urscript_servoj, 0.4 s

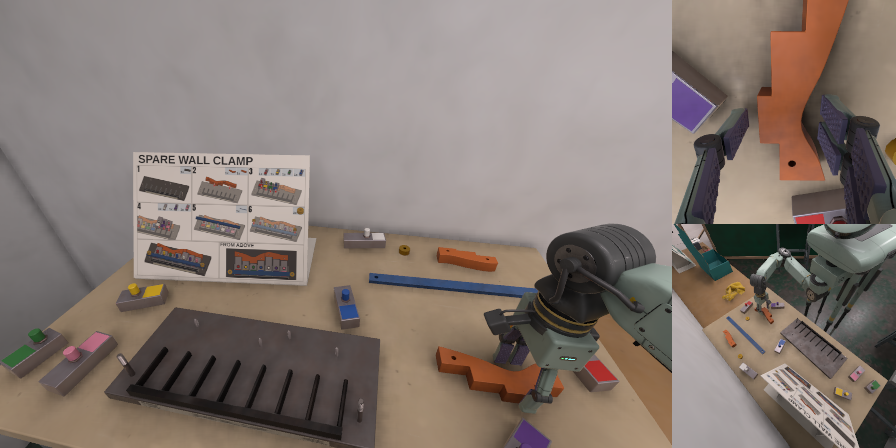R joints 91 100 -73 124 -72 97 -65, 563 -170 34, 0 0 -100, 98 19 0, 64. Torso joints 579. Base. Camera 241 28 479, 80 27 -54, 32 -95 0
servoj([1.5836, 1.7536, -1.2819, 2.1653, -1.2552, 1.7008, -1.1367])
rq_move(119)
set_torso([0.579])
set_base([0.000, 0.000, 0.0000])

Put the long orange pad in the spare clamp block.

servoj([1.5835, 1.7484, -1.2906, 2.1695, -1.2643, 1.6948, -1.1352])
rq_move(204)
